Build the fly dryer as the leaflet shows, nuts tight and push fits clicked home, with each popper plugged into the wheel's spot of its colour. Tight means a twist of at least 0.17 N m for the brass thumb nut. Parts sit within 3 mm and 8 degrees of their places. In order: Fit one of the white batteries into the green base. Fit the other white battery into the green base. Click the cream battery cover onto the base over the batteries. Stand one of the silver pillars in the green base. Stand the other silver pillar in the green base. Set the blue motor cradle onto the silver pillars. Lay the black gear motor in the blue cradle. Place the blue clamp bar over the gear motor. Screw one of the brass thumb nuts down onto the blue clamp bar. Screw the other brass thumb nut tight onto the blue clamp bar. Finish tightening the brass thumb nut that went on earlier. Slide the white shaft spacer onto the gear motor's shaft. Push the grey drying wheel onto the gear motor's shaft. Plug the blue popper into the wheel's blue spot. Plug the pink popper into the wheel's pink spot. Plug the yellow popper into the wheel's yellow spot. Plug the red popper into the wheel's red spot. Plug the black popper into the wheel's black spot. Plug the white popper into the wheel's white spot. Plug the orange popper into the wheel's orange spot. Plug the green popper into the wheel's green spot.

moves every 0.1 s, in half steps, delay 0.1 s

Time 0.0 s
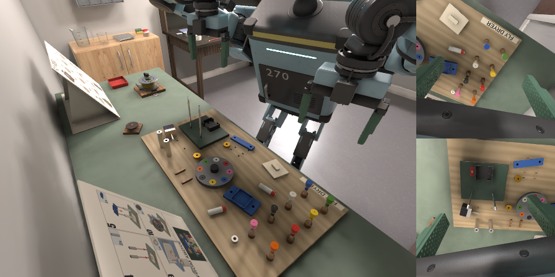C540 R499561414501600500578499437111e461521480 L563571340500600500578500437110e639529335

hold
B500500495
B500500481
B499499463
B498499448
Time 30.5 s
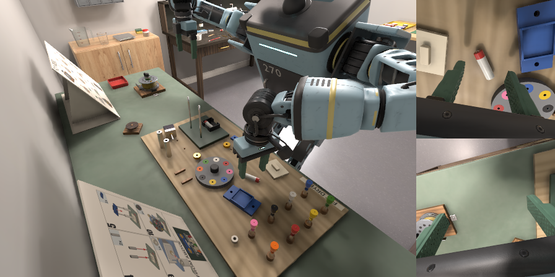C540 R476576480500600500556500417111e476541555 L528618352500600500411500453057e599547325

L500496500498432499500
L500496500500448500500
L500498500500470500500e503496499
L500500500500488500500
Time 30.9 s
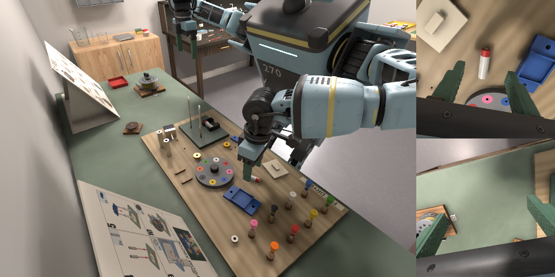C540 R476576480500600500556500417111e476541555 L528618352500600500445500416057e598546325

hold
hold
hold
L502516501500500500473
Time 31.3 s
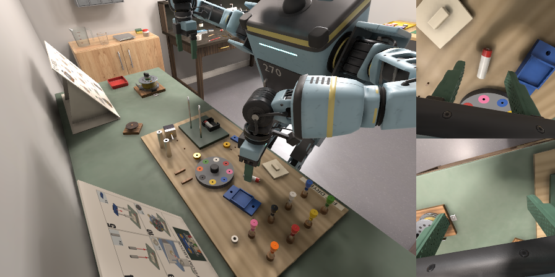C540 R476576480500600500556500417111e476540555 L528618352500600500450500413057e598545325

L502530504
L502534504
L500528500501500503500
L500516500
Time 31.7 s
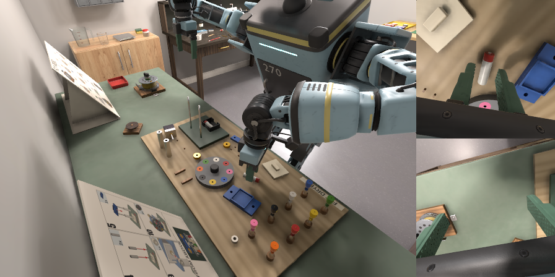C540 R476576480500600500556500417111e476540555 L528623353500600500450500413030e598548325

L502506501500500500500
L500500500
hold
L500500500500500500470
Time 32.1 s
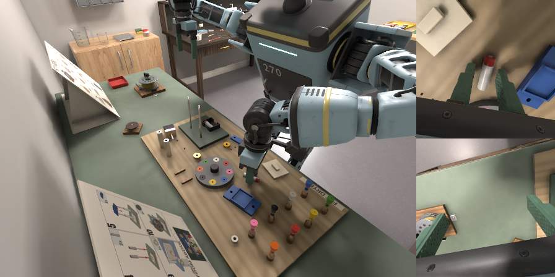C540 R476576480500600500556500417111e476540555 L528625353499600500450500413030e598549325

Le497494501
hold
hold
L500496500500502500500
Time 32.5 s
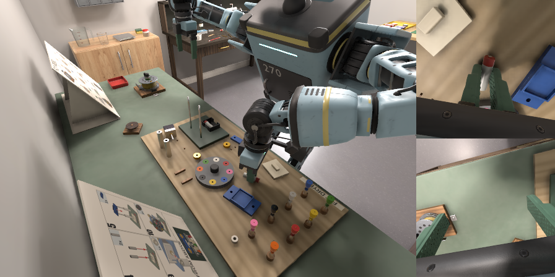C540 R476576480500600500556500417111e476541555 L528625353500600500450500413013e597548325

L497476505499512502500
L493456514498524503500
L489458524496538502500
L485470533495554504500e483478508
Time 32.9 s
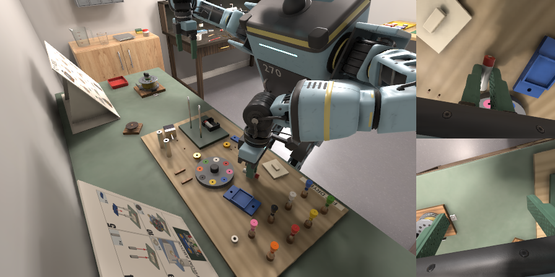C540 R476576480500600500556500417111e476541555 L527620354498600499442498418013e598546325

L481474543494570506500
L480474549491582506500
L477474554488588504500
L475478556486590503500e456480519
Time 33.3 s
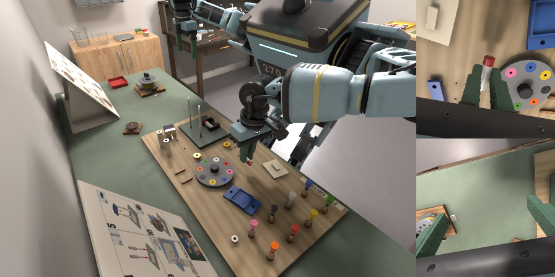C540 R476576480500600500556500417111e476541555 L524614363493600496410492458013e593542327

L474482557486590503500e458478520
L474484557484590502500e457480522
L475488556482588502500e456484524
L474488557482588502500e451484530
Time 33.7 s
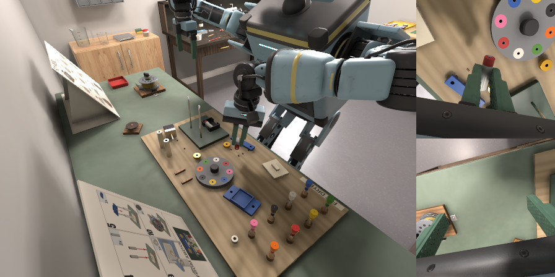C540 R476576480500600500556500417111e476541555 L518609376487599491404490526013e583538332

L475490560479588498500
L475490560478588497500
L476494558476586496500
L476496558476588496500e451486542
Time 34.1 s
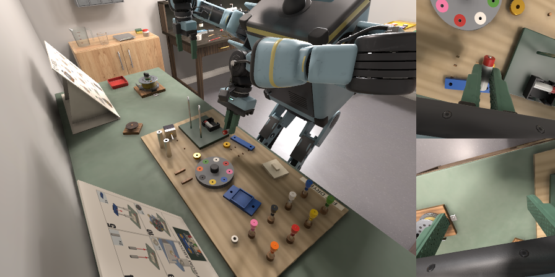C540 R476576480500600500556500417111e476541555 L513607389480597486442500582013e572535339

L474500557474588495500e452480548
L474502557473586494500
L476506558469586492500
L474512557468584494500
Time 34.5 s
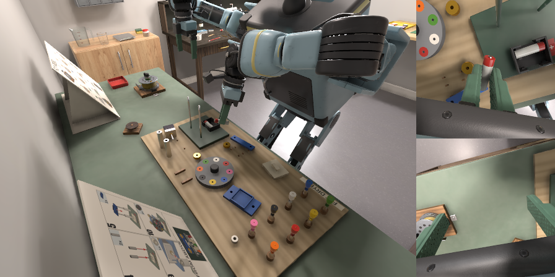C540 R476576480500600500556500417111e476541554 L507607402473595482505520598013e561532349

L477516554469582492500
L479518551468578491500e460494557
L484518540474562492500e469492551
L489512528482542495500
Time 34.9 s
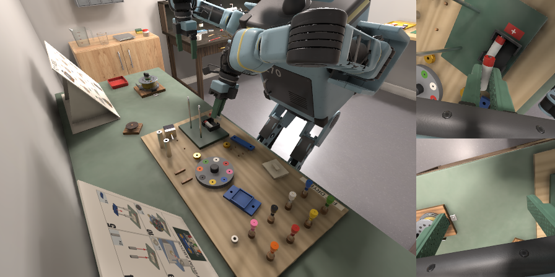C540 R476576480500600500556500417111e476541554 L502610414467592477562539568013e550531361

L493506514492522497500
hold
hold
hold
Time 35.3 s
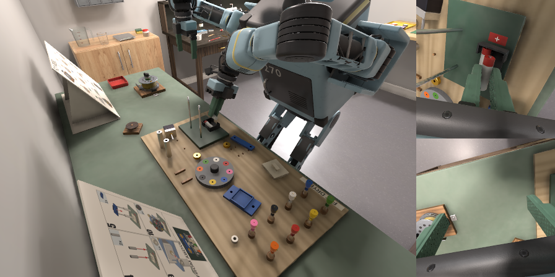C540 R476576480500600500556500417111e476541555 L500612418465591477575542551013e548530366

L500512500
L500524500497500501500
L500522500
L500512500
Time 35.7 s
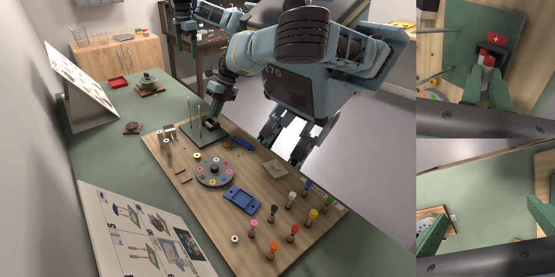C540 R476576480500600500556500417111e476541555 L500615418465590476575543550013e547532366

L500508500
L500508500
L500510500
L500510500
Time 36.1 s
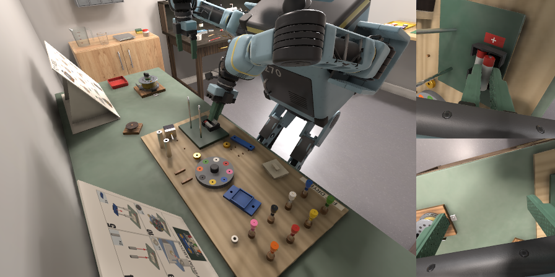C540 R476576480500600500556500417111e476541555 L500617418464590476575543550013e546533367

L500506500
hold
hold
L500506500
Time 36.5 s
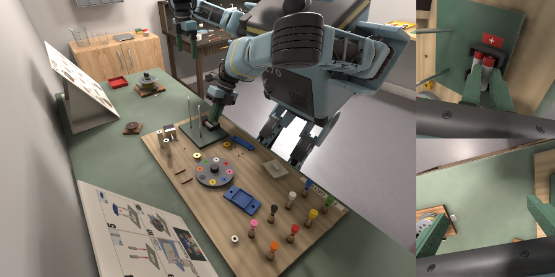C540 R476576480500600500556500417111e476541555 L500619418464590476575543550013e546534367

L500510500
L500512500
L500516500
L500518500
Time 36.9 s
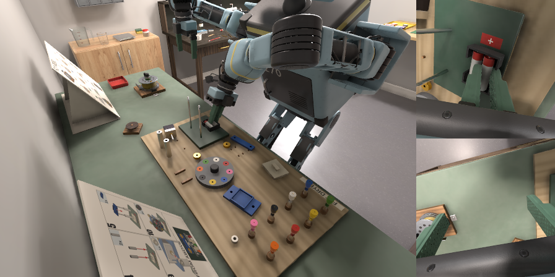C540 R476576480500600500556500417111e476541555 L500620418464590476575544550013e545535367

L500518500501500498500
L500520500
L500522500
hold
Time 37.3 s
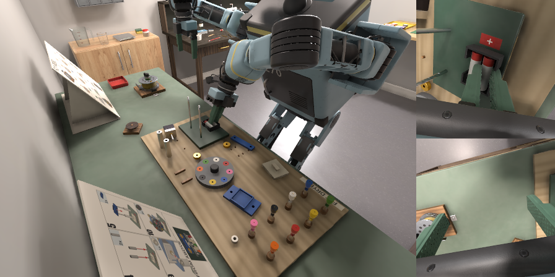C540 R476576480500600500556500417111e476541555 L500621418463589475574545550013e545536367

L500520500
L500512500
L500506500
L500504500
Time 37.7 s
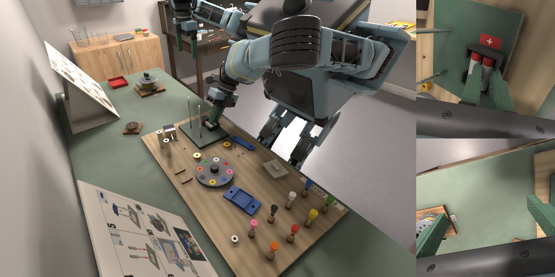C540 R476576480500600500556500417111e476541555 L500621418463590475574544550013e545536367

hold
hold
L500506500501500498510
L500506500501500498506
L498504499
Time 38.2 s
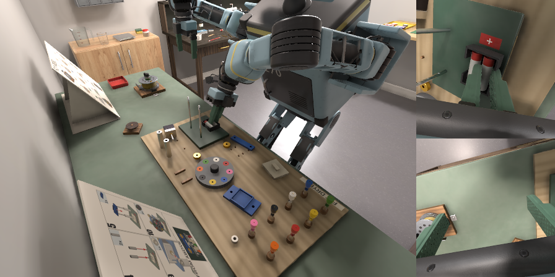C540 R476576480500600500556500417111e476541555 L500621418464590476575544550015e545536367

hold
L500496500
L507480504
L512468508
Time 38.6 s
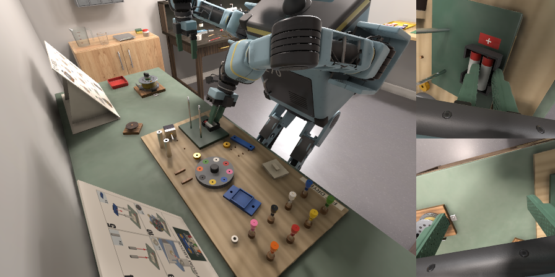C540 R476576480500600500556500417111e476541555 L500620418464590476575543551019e545535367

L512468508
L508480505
L503492502
hold
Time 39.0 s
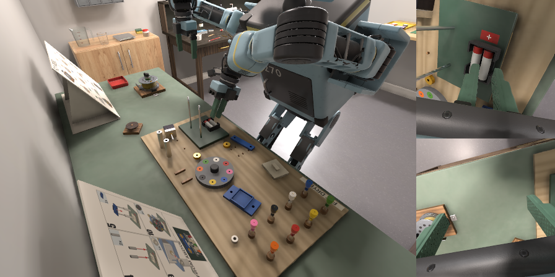C540 R476576480500600500556500417111e476541555 L503614420464590476575543551019e547532367

hold
hold
L518498476508486498523
L540496450516470498500e538496441
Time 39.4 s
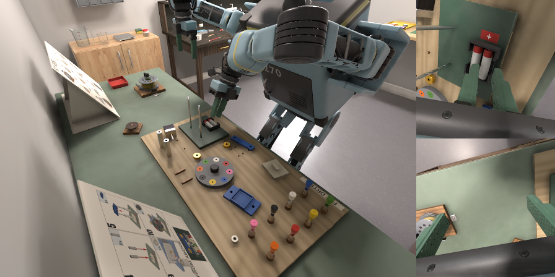C540 R476576480500600500556500417111e476541555 L503614419465591476574542552019e547532367

L558494426523456498500e561496418
L568494411527446496500e582500403
L574494405528442494500
L574492405526442493500
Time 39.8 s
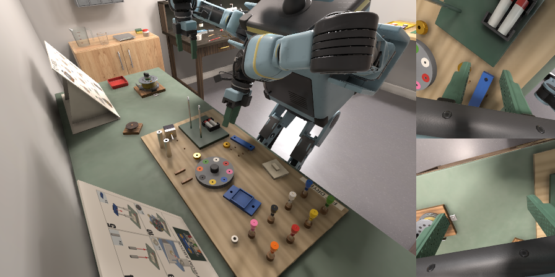C540 R476576480500600500556500417111e476541555 L516612402474595482551529581042e560531350

L570492412523444491500
L566496417518446490500
L564500420517446489500e607514450
L563502419515446488500e603516463
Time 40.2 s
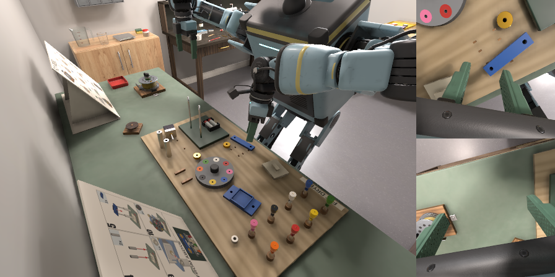C540 R476576480500600500556500417111e476541555 L532611382486599491513511599042e585535332

L562508421515446488500e600522472
L559518424513446487500
L546524441510454488500
L531526460507468490500
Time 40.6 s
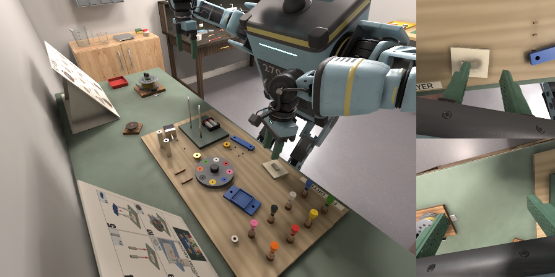C540 R476576480500600500556500417111e476541555 L545614365497600498472501596042e608540325

L515518481502484494500
L503506495
L500500500
hold
L500502500
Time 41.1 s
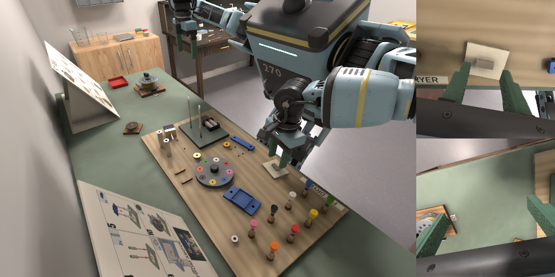C540 R476576480500600500556500417111e476541555 L548617361500600500462500593042e613543324

L500516500499498502500
L500530500
L498534499
L498528499
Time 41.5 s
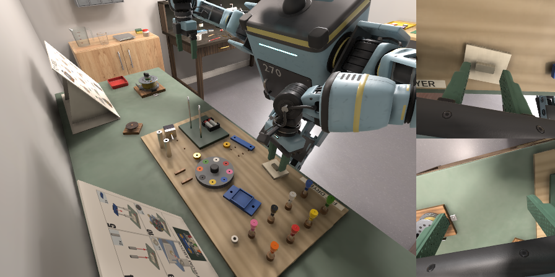C540 R476576480500600500556500417111e476541555 L548621361500600500461500592042e612545323

L500516500
Le500494500
hold
hold
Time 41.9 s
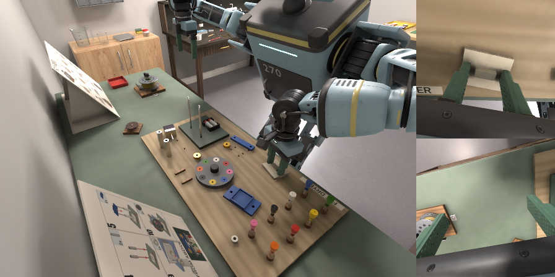C540 R476576480500600500556500417111e476541555 L548624361500600500461500592042e611546323

L500500500499500502460
L500500500499500502460
L500500500500500500462
hold
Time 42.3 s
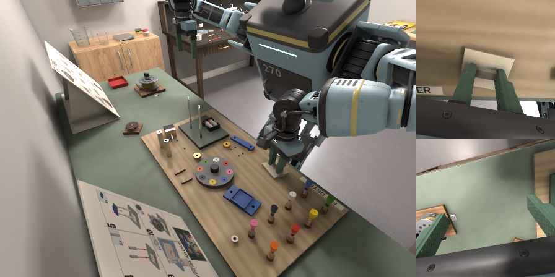C540 R476576480500600500556500417111e476541555 L548624361499600499462500592027e611546323

L500496500500498500500
L495476504500490500500
L491458511500480500500
L482460520500466500500
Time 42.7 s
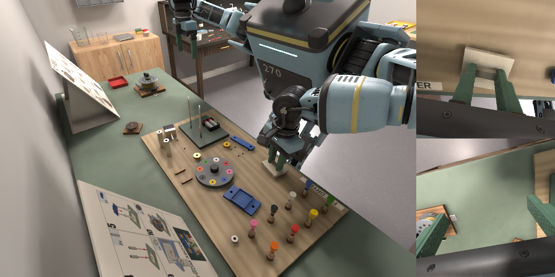C540 R476576480500600500556500417111e476541555 L547621362499600499456500590027e611545323

L475470527502452501500
L468474534502436501500e458476509
L464474541502424501500e448470514
L460476546502418504500e446470517
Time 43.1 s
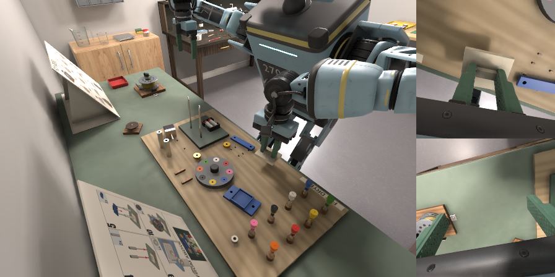C540 R476576480500600500556500417111e476541555 L541614369498600499424499565027e605540325

L458478546502416504500e445474519
L458482546503416502500e439478524
L457486548505416503500e442476527
L455486550505414503500
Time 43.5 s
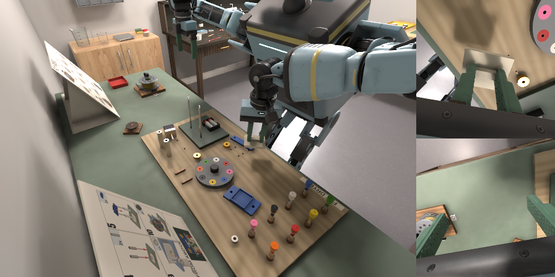C540 R476576480500600500556500417111e476541555 L532609379496600500400496506027e592534329

L457488551506414502500
L455492550506414502500e443478536
L455492550506414502500
L454494551505414503500
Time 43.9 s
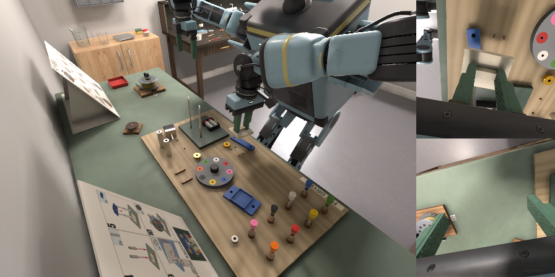C540 R476576480500600500556500417111e476541555 L522607390494600501417495444027e579529336

L457498551506414502500
L457500548508416503500e452484545
L455504550508416503500e455480547
L457508548508414503500e453488550
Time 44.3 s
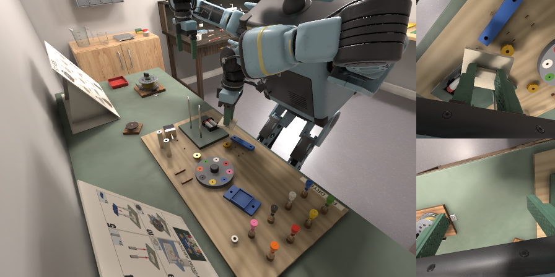C540 R476576480500600500556500417111e476541555 L512606402492600501469498405027e567526346

L458512546508414503500e455492550
L458518546509418501500e457500548
L462520544509424501500e460502546
L471518534506438502500e470502538
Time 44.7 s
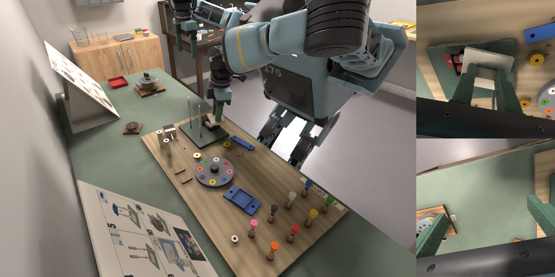C540 R476576480500600500556500417111e476541555 L503610413490600502531505405027e557524357

L480512523505458503500e481502526
L491506511503478502500e492500512
hold
hold
